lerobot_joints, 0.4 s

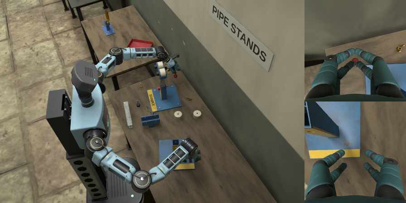R joints 68 45 -73 83 -98 77 -138, 554 -207 871, 9 22 -97, 99 -14 6, 45, tips 19 -32 131, 19 29 131, -19 29 131, -19 -29 131. L joints 64 65 -73 64 -95 49 -91, 612 510 873, 51 -1 -86, 2 -100 2, 0, tips 19 6 130, 19 -7 130, -19 -10 131, -19 11 131. Torso joints 687. Base. Camera 354 -992 2375, 2 64 -77, 99 -13 -8
{"right_j1.pos": 67.6, "right_j2.pos": 45.4, "right_j3.pos": -73.2, "right_j4.pos": 83.3, "right_j5.pos": -98.3, "right_j6.pos": 76.9, "right_j7.pos": -137.5, "right_grip.pos": 40, "right_thumb_x.pos": 18.6, "right_thumb_y.pos": -31.5, "right_thumb_z.pos": 131.1, "right_index_x.pos": 18.6, "right_index_y.pos": 29.4, "right_index_z.pos": 130.7, "right_middle_x.pos": -18.6, "right_middle_y.pos": 29.4, "right_middle_z.pos": 131.0, "right_ring_x.pos": -18.6, "right_ring_y.pos": -29.4, "right_ring_z.pos": 131.0, "left_j1.pos": 64.2, "left_j2.pos": 65.2, "left_j3.pos": -72.7, "left_j4.pos": 64.3, "left_j5.pos": -94.8, "left_j6.pos": 49.0, "left_j7.pos": -91.2, "left_grip.pos": 0, "left_thumb_x.pos": 18.6, "left_thumb_y.pos": 5.8, "left_thumb_z.pos": 130.4, "left_index_x.pos": 18.6, "left_index_y.pos": -7.2, "left_index_z.pos": 130.4, "left_middle_x.pos": -18.6, "left_middle_y.pos": -10.0, "left_middle_z.pos": 131.4, "left_ring_x.pos": -18.6, "left_ring_y.pos": 10.9, "left_ring_z.pos": 131.1, "t1.pos": 686.7, "forward.pos": 0.0, "left.pos": 0.0, "turn_left.pos": 0.0}

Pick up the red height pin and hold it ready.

{"right_j1.pos": 70.2, "right_j2.pos": 48.1, "right_j3.pos": -64.5, "right_j4.pos": 86.3, "right_j5.pos": -77.3, "right_j6.pos": 81.3, "right_j7.pos": -120.5, "right_grip.pos": 42, "right_thumb_x.pos": 18.6, "right_thumb_y.pos": -30.9, "right_thumb_z.pos": 131.0, "right_index_x.pos": 18.6, "right_index_y.pos": 31.2, "right_index_z.pos": 130.7, "right_middle_x.pos": -18.6, "right_middle_y.pos": 31.2, "right_middle_z.pos": 131.0, "right_ring_x.pos": -18.6, "right_ring_y.pos": -31.2, "right_ring_z.pos": 131.0, "left_j1.pos": 70.6, "left_j2.pos": 68.9, "left_j3.pos": -63.9, "left_j4.pos": 65.6, "left_j5.pos": -80.6, "left_j6.pos": 59.8, "left_j7.pos": -92.3, "left_grip.pos": 0, "left_thumb_x.pos": 18.6, "left_thumb_y.pos": 4.9, "left_thumb_z.pos": 129.4, "left_index_x.pos": 18.6, "left_index_y.pos": -3.8, "left_index_z.pos": 128.9, "left_middle_x.pos": -18.6, "left_middle_y.pos": -3.0, "left_middle_z.pos": 128.9, "left_ring_x.pos": -18.6, "left_ring_y.pos": 5.5, "left_ring_z.pos": 128.9, "t1.pos": 687.6, "forward.pos": 0.0, "left.pos": 0.0, "turn_left.pos": 0.0}
